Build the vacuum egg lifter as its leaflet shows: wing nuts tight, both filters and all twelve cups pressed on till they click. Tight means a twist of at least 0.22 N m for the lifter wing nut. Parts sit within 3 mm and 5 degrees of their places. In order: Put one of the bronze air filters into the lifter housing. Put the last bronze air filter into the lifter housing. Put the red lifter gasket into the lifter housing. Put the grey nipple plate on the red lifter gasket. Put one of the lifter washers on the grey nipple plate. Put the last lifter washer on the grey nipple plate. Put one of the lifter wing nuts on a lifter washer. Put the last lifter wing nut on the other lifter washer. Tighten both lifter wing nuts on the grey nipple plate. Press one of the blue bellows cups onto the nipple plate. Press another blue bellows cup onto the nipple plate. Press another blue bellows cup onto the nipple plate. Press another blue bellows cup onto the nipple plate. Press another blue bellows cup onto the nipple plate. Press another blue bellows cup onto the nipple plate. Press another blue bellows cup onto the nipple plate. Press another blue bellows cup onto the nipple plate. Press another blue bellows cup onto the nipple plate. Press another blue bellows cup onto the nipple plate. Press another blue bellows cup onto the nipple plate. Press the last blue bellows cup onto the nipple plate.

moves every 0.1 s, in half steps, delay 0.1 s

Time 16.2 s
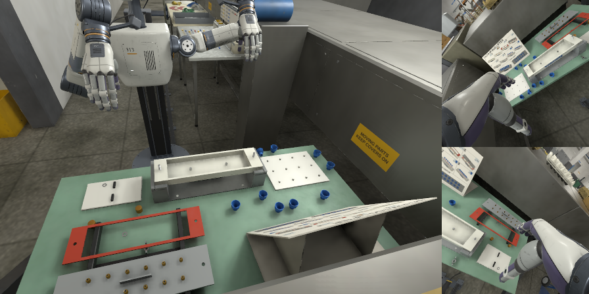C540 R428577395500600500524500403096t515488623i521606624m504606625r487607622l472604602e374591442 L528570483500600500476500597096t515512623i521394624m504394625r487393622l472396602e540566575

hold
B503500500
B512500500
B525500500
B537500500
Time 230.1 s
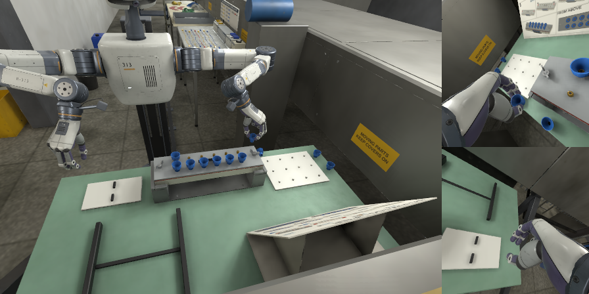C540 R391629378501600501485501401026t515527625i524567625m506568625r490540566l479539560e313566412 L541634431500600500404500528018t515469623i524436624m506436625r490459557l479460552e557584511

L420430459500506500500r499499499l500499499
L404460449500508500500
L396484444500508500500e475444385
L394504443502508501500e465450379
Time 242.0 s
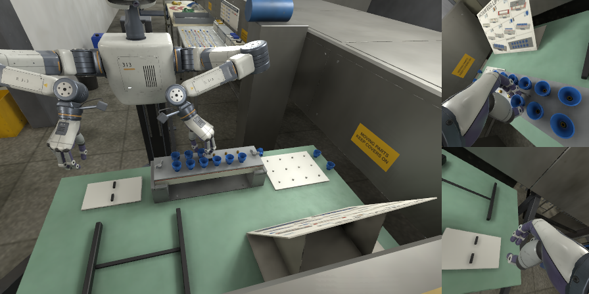C540 R391629378501600501485501401026t515527625i524567625m506568625r490540566l479539560e313566412 L490634401500600500410500544021t515472624i524437625m506435626r490457556l478459551e535564453

L500512500t505460482i497521492m499521490
L500518500t505460481
L500522502
L500526502m502521490
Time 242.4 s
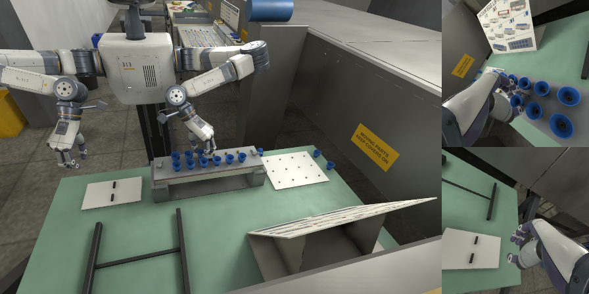C540 R391629378501600501485501401026t515527625i524567625m506568625r490540566l479539560e313566412 L489635401500600500410500544019t515471624i525439625m503435625r490457556l478459551e535564453

hold
hold
hold
L500510500t503469488i496515495m498516494
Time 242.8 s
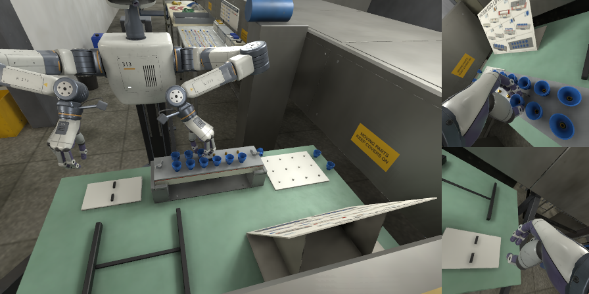C540 R391629379501600501485501401026t515527625i524567625m506568625r490540566l479539560e313566412 L490635401501600499410501543019t516471624i526439625m507435625r490457556l478459551e535565452

L500500500t501489497i498505498m499506498
L500498500t500501500i500499500m500499500
Lt500503500i500497500m501497500
L499500502t500504500i500495500m501496500
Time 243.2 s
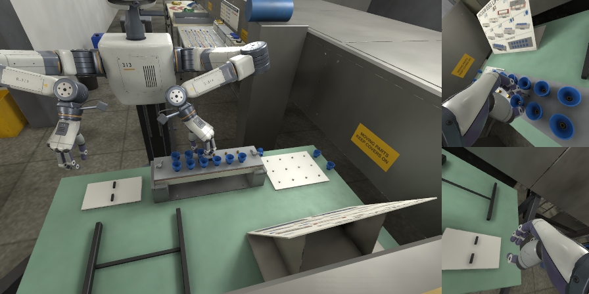C540 R391629378501600501485501401026t515527625i524567625m506568625r490540566l479539560e313566412 L490635401500600500410500544022t516473624i526438625m506434625r490457556l478459551e535565453

Lt500508500i499488500m500491500r500502504l500500503
Lt500506500i499488500r500501504l500501503
Lt500503500i498489500m499498500r500502507l501502506
Li497494500l500501503
